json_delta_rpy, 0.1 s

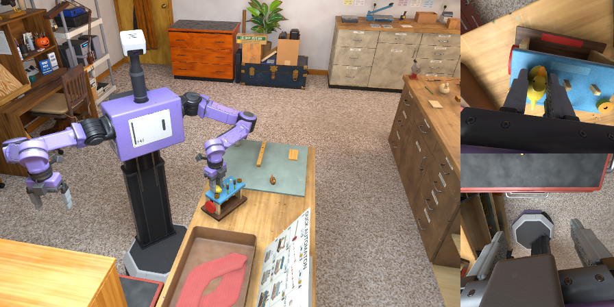R 418 -481 333, 0 0 -100, -57 -82 0, 94. L 453 144 142, -1 0 -100, -23 97 0, 28. Base. Camera 1488 -460 1130, -69 46 -56, 56 83 -1

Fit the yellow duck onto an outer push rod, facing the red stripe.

{"left": {"grip": 0.00}}
